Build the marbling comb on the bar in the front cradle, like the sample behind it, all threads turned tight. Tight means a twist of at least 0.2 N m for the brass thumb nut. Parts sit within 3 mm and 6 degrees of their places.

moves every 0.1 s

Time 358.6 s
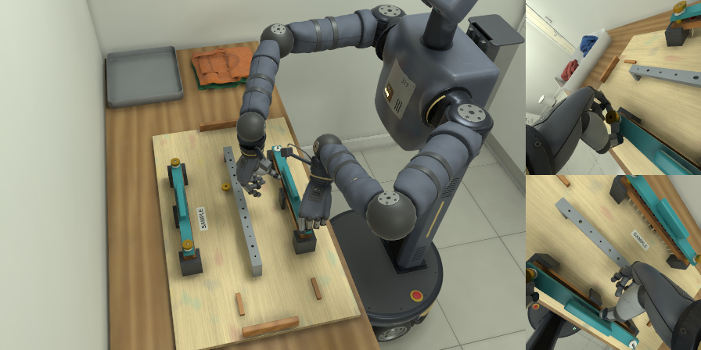C548 R506752471559578522426563475044t515511626i519586628m506553611r488555613l474563607e512686545 L532758440500600498529502596010t518471606i518436607m507455563r490457556l478458551e566685395

Ri498515496m501496473r501492463l505483458
Ri498505498m501498490r501498481
Rm500499494l500500489
Rr500500498
R498499501499498500500t500508502i500491501r500501497l500500497
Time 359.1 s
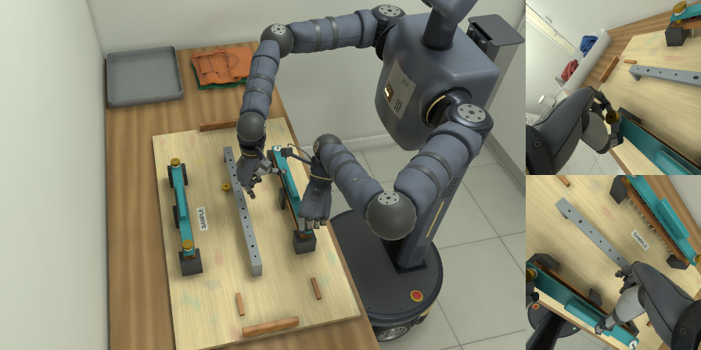C548 R506752471559578522426563475070t515488623i515603625m506543575r490539569l479539562e512686545 L532758440500600498529502596010t518471606i518436607m507455563r490457556l478458551e566685395

R494497503497494501500t500512502i500488501r500501497
R487499507493488502500t500514501i500490500
R481503510489481503500t500510498
R477508513487477504500t500509493i500494490
R475511513487475504500t500510486i500489483
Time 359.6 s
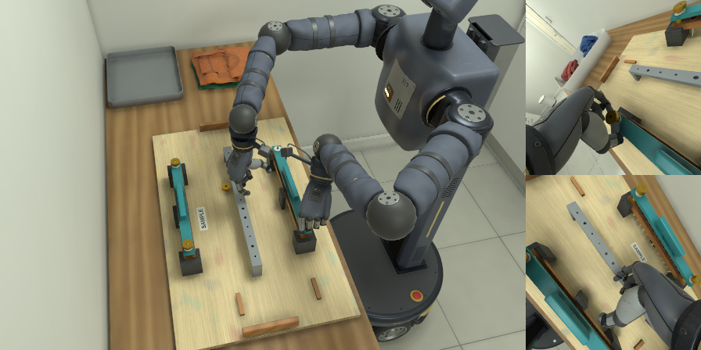C548 R500752474551583524432556452048t515504624i515590625m506543575r490540566l479539560e510688554 L532758440500600498529502596010t518471606i518436607m507455563r490457556l478458551e566685395

R475512513486475504500t501511484i501489483
R475513513486475504500t501511488i501491490
R474514514486475505500t500505496i500501500
R475515514486475505500t500504498i501498499m500500498r500500499l500500499
R475515514486475505500t501504499i501495499m500500499r499500500l500500501
